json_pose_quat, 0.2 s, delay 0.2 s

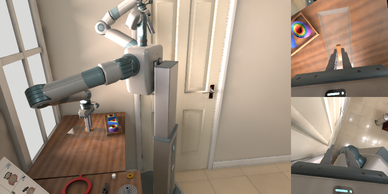R 109 -314 735, -32 -27 -91, -63 77 0, 41. L 362 250 120, 0 0 -100, -21 98 0, 16. Base. Camera -437 1117 807, 36 -85 -38, -92 -39 -2
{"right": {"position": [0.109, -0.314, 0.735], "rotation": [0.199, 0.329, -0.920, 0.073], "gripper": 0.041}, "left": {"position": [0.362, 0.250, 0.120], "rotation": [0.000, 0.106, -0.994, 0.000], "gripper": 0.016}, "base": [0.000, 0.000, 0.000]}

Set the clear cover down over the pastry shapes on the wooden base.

{"right": {"position": [0.108, -0.313, 0.736]}, "left": {"position": [0.359, 0.166, 0.122], "rotation": [-0.001, -0.060, -0.998, 0.003], "gripper": 0.008}}
